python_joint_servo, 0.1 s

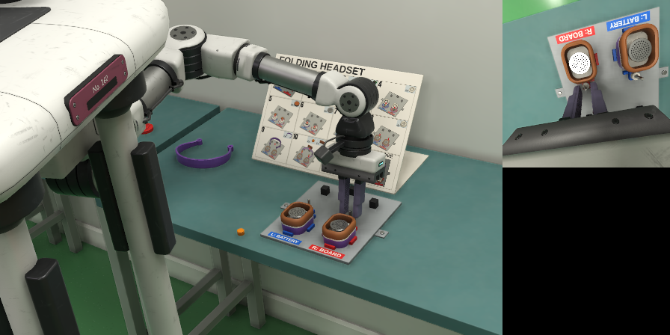R joints 3 100 99 104 72 80 -85, 493 -393 782, -16 6 -98, 32 95 0, 18. Torso joints 526. Base. Camera -642 -601 1546, 82 29 -49, 27 -96 -10
arm.servo_j([0.057, 1.746, 1.721, 1.816, 1.258, 1.398, -1.485])
arm.gripper.move(0.018)
torso.move(0.526)
base.move(0.000, 0.000, 0.000)

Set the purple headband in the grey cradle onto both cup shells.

arm.servo_j([0.008, 1.794, 1.663, 1.843, 1.211, 1.430, -1.543])
